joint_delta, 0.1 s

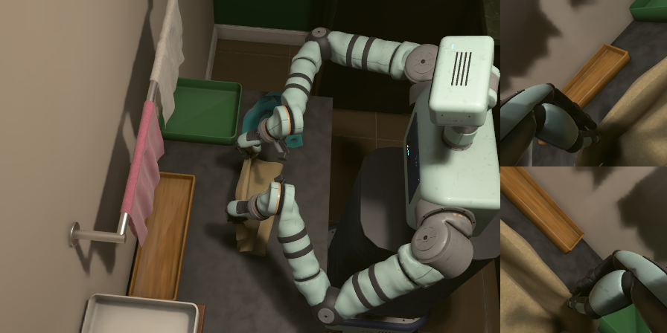R joints 67 41 -61 112 73 -109 114, 495 -71 115, 1 2 -100, 100 -2 1, 0, tips 12 28 104, 18 40 105, 3 41 104. L joints 43 26 -28 114 64 -125 91, 501 116 114, 1 -2 -100, -100 1 -1, 0, tips 12 -26 105, 17 -39 104, 3 -37 105. Torso joints 282. Base. Camera 439 671 1471, 3 -46 -89, -100 -9 2

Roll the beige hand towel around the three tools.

R507504502513518484514500t502518493i498488494m501497498 L503498505510519473516501t502481494i499511494m501503498
